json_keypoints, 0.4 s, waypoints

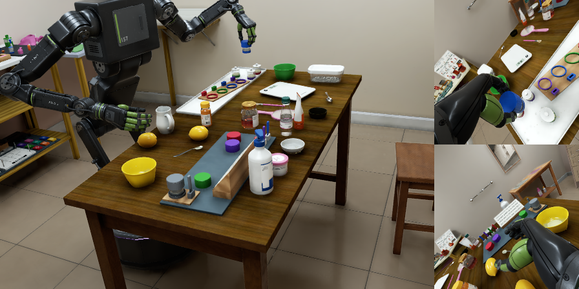R 376 -220 914, 41 87 -26, 90 -43 -1, 65, tips 15 8 125, 21 88 126, 4 88 125, -12 89 122, -28 90 109. L 151 670 940, -1 0 -100, -99 14 1, 45, tips 14 -16 124, 23 -75 125, 6 -76 125, -10 -43 56, -22 -41 51. Base. Camera 1586 -1137 1514, -61 65 -45, 75 65 -9
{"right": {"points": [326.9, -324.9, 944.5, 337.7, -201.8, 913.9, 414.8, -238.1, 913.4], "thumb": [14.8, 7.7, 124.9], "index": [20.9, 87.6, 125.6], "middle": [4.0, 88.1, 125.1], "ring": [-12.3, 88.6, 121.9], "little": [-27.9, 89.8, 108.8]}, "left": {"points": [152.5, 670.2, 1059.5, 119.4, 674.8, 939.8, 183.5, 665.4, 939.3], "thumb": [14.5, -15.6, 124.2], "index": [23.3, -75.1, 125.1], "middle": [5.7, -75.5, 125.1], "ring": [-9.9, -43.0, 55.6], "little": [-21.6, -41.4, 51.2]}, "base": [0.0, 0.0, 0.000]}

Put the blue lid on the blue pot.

{"right": {"points": [327.4, -325.2, 944.4, 338.1, -202.1, 913.7, 415.2, -238.4, 913.2], "thumb": [14.8, 6.6, 124.9], "index": [20.9, 87.7, 125.3], "middle": [4.0, 87.1, 126.0], "ring": [-12.4, 88.3, 121.9], "little": [-27.9, 89.8, 108.7]}, "left": {"points": [256.9, 575.8, 1095.0, 231.8, 572.8, 975.1, 281.3, 576.4, 974.9], "thumb": [18.2, -50.4, 114.5], "index": [21.3, -56.2, 120.5], "middle": [5.8, -57.9, 119.8], "ring": [-10.1, -42.5, 55.8], "little": [-21.1, -41.4, 51.3]}}
